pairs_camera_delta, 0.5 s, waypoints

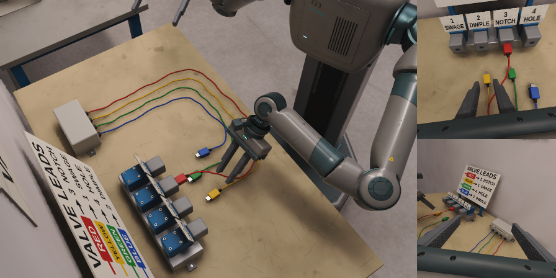R -168 -390 1347, -36 90 -24, -93 -34 14, 128. L 50 104 1276, -44 74 51, -60 -67 44, 34. Camera 2044, -1 -54 -84

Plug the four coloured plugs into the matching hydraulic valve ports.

R: position x=+0 y=+0 z=+0 rotation rx=+0.0 ry=-0.1 rz=+0.0 | L: position x=-30 y=+62 z=+51 rotation rx=+0.0 ry=+0.3 rz=+1.0
